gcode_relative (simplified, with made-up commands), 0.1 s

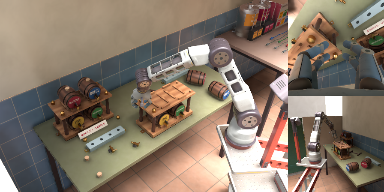R 858 -134 250, 3 -34 -94, 100 -2 4, 34, tips 18 -25 147, 18 25 147, -18 25 147, -18 -25 147. Base. Camera 925 1133 1329, -5 -78 -63, -100 6 0

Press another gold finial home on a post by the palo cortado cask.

G91 G1 X23.5 Y2.6 Z-0.1 A-1.1 B-1.1 C3.2 S34.4
